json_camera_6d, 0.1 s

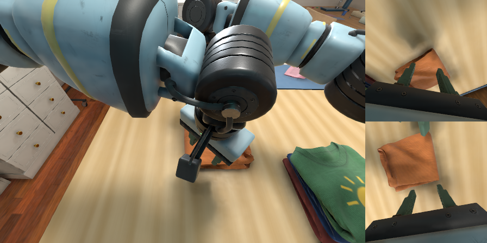R 48 -54 427, 2 81 58, -100 4 -2, 54. L 49 62 326, -1 51 86, -71 -61 35, 54. Base. Camera 1172, 0 -67 -74
{"right": {"position": [0.048, -0.054, 0.427], "rotation": [0.037, 0.581, -0.813, -0.999, 0.038, -0.018], "gripper": 0.054}, "left": {"position": [0.049, 0.062, 0.326], "rotation": [-0.701, 0.608, -0.372, -0.713, -0.606, 0.354], "gripper": 0.054}, "base": [0.000, 0.000, 0.000]}

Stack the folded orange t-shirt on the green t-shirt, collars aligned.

{"right": {"position": [0.044, -0.048, 0.427], "rotation": [0.037, 0.580, -0.814, -0.999, 0.038, -0.018], "gripper": 0.054}, "left": {"position": [0.046, 0.065, 0.329], "rotation": [-0.585, 0.699, -0.412, -0.811, -0.506, 0.293], "gripper": 0.054}, "base": [0.000, 0.000, 0.000]}
